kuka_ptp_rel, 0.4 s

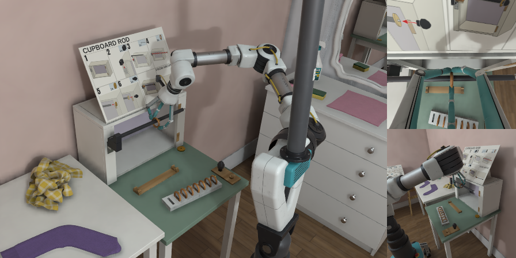R joints 122 38 -105 97 -96 73 6, 673 -107 263, 50 0 -87, -51 -81 -29, 29, tips 0 -7 199, 6 3 200, -43 25 199. Torso joints 265. Base. Camera -283 939 1133, 49 -68 -54, -79 -61 7

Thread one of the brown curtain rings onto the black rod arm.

PTP_REL {A1 0.02, A2 0.05, A3 0.00, A4 0.04, A5 0.00, A6 -0.01, A7 0.00}
GRIP(14.3)
